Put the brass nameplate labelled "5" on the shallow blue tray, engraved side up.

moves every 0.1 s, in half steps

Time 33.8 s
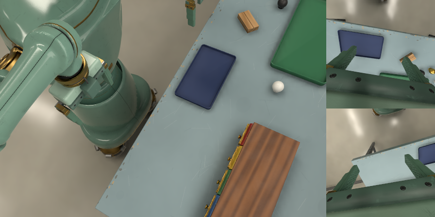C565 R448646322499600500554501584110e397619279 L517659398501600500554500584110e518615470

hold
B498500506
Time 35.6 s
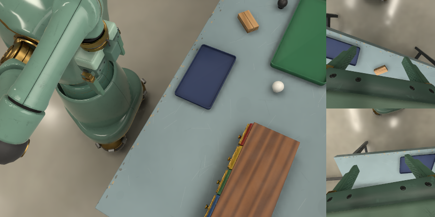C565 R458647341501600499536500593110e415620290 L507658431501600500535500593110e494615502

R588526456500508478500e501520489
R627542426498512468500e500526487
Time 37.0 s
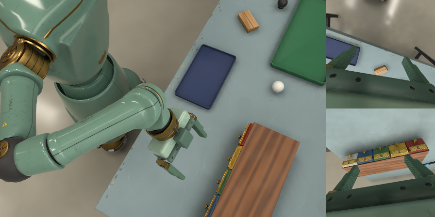C565 R507670294544586476548500588092e415634284 L508659431501600500536500593110e494615502

R508508493498500495460
R520518487494500490488
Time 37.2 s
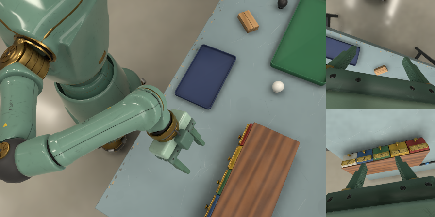C565 R508670294545586475548500588068e415634284 L508659431501600500536500593110e494615502

R532530480490498484500
R542540474488498479500
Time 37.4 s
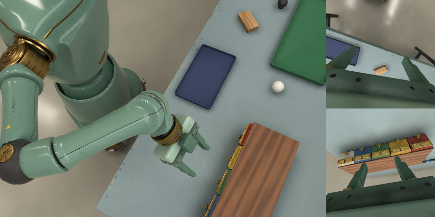C565 R511673292550582473548500588065e416637283 L508659431501600500536500593110e494615502

R550548466485498475500
R551548467484498472500
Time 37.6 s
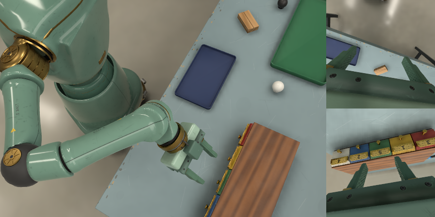C565 R518680288558575468547500588065e416641283 L508659431501600500536500593110e494615502

R546542473485498475500
R535532479490498480500
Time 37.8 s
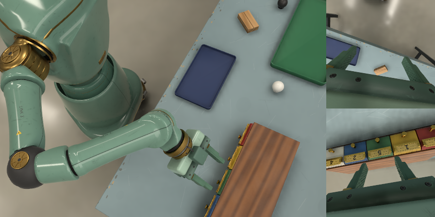C565 R522684285564568465547501588065e417645282 L508659431501600500536500593110e494615502

R522522486494498486500
R511510492495500491500
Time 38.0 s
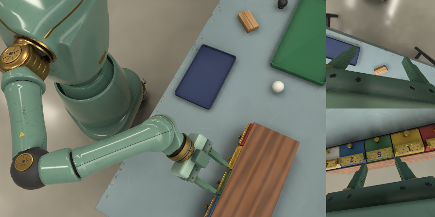C565 R524686284567565465546500589065e418647282 L508659431501600500536500593110e494615502

hold
hold
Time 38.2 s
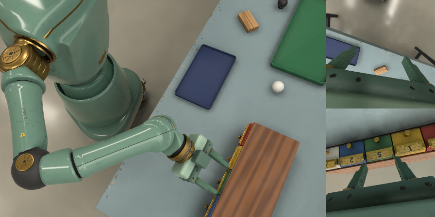C565 R525686284568564464547500588065e418648282 L508659431501600500536500593110e494615502

hold
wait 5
R505504498500506500500
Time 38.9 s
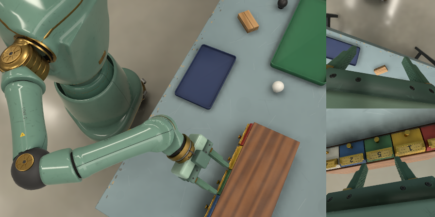C565 R525686283568564464547500588065e418648282 L508659431501600500536500593110e494615502

R512510494500512500500
R513514495
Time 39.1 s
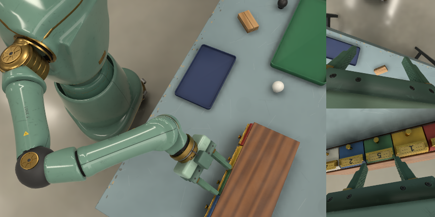C565 R526688283566564461551500586065e420648283 L508659431501600500535500593110e494615502

R508510497
R502504496
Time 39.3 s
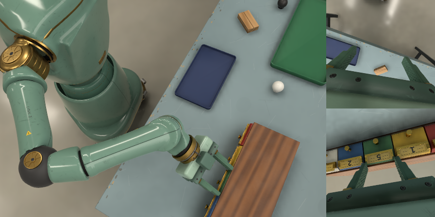C565 R527689282566564460551500586065e421648283 L508659431501600500536500593110e494615501

R501500498
hold
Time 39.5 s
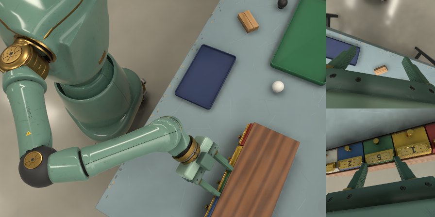C565 R527689282566564461551500586065e421648283 L508659431501600500536500593110e494615501

hold
R497500501500500500491
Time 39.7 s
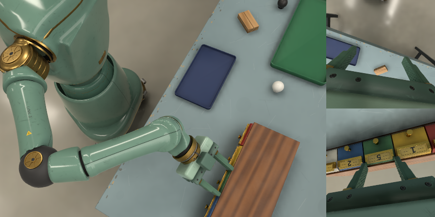C565 R527689282566564461551500586065e422648283 L508659431501600500536500593110e494615502

hold
hold
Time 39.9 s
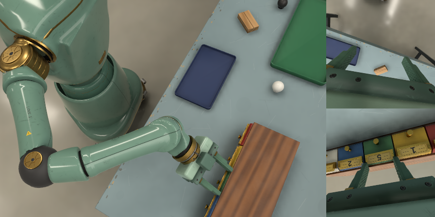C565 R527689282566564461551500586059e421648283 L508659431501600500536500593110e494615502

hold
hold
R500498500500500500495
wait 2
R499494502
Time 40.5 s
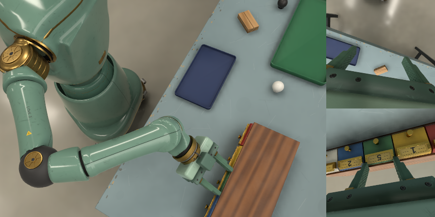C565 R527689282566564461551500586059e422648283 L508659431501600500536500593110e494615502

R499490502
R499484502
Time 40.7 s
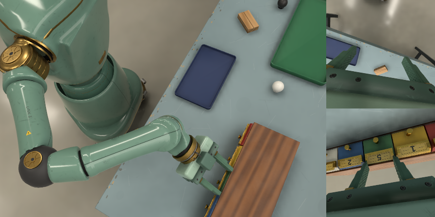C565 R527688282566564460552500586059e422648283 L508659431501600500536500593110e494615501

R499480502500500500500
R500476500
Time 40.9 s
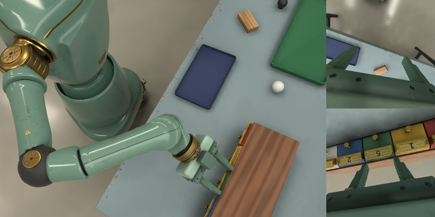C565 R527686282566564460551500586060e422647283 L508659431501600500535500593110e494615502

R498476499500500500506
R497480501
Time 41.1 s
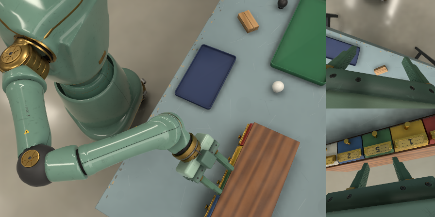C565 R527683282566564460551500586056e421646283 L508659431501600500535500593110e494615502

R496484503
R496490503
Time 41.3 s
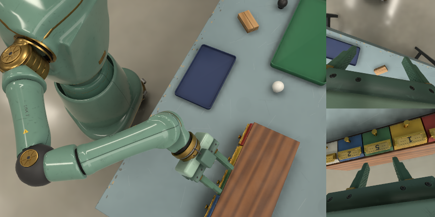C565 R527682282566564460551500586056e421646283 L508659431501600500536500593110e494615502

R497494501
hold
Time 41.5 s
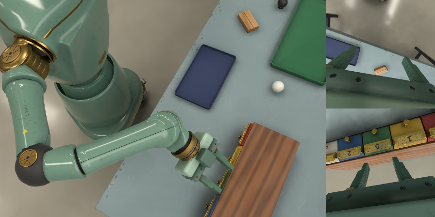C565 R527682283566564460551500586056e421645283 L508659431501600500536500593110e494615502

R499500502500500500509
R496504503
